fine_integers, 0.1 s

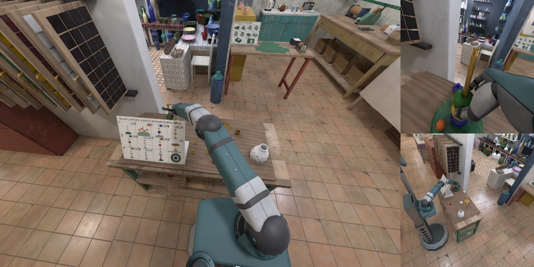R 703 486 151, -1 50 -87, 100 2 0, 28, tips 15 17 125, 15 74 125, 6 45 63. Base. Head 7 52. Camera 15 182 847, 61 7 -79, 12 -99 0
70293,48627,15097,-19071,-19414,-5128,2757,1494,1682,12460,1531,7428,12531,627,4451,6293,0,0,0,1186,9030

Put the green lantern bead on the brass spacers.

70298,48615,15137,-19091,-19413,-5130,1239,1644,2582,12360,1581,6827,12531,630,4456,6289,-4,0,2,1179,9029
